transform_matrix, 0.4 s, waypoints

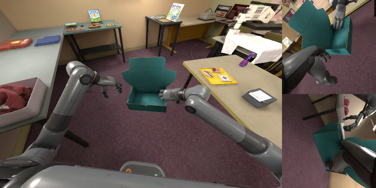R 535 -117 832, 64 2 -77, -2 100 1, 4, tips 16 39 122, 25 58 124, 6 59 124, -14 60 121. L 491 212 881, 1 0 -100, -63 77 0, 64, tips 17 -7 123, 27 -87 125, 6 -87 125, -16 -87 121. Base. Head 6 49. Camera 130 7 1308, 66 6 -75, 10 -100 0
right matrix: -0.771 -0.024 0.636 0.535 -0.014 1.000 0.021 -0.117 -0.637 0.007 -0.771 0.832; gripper: 0.004; thumb: 0.016 0.039 0.122; index: 0.025 0.058 0.124; middle: 0.006 0.059 0.124; ring: -0.014 0.060 0.121
left matrix: -0.774 -0.633 0.010 0.491 -0.633 0.774 0.002 0.212 -0.009 -0.005 -1.000 0.881; gripper: 0.064; thumb: 0.017 -0.007 0.123; index: 0.027 -0.087 0.125; middle: 0.006 -0.087 0.125; ring: -0.016 -0.087 0.121
base: 0.000 0.000 0.000
head: 0.097 0.850

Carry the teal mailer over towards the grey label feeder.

right matrix: -0.769 -0.024 0.638 0.534 -0.012 1.000 0.023 -0.115 -0.639 0.010 -0.769 0.833; gripper: 0.000; thumb: 0.020 0.062 0.112; index: 0.024 0.045 0.118; middle: 0.006 0.052 0.121; ring: -0.014 0.056 0.119
left matrix: -0.774 -0.633 0.013 0.489 -0.633 0.774 0.001 0.213 -0.011 -0.007 -1.000 0.882; ring: -0.016 -0.088 0.121
base: 0.033 -0.001 -0.054
head: 0.095 0.849
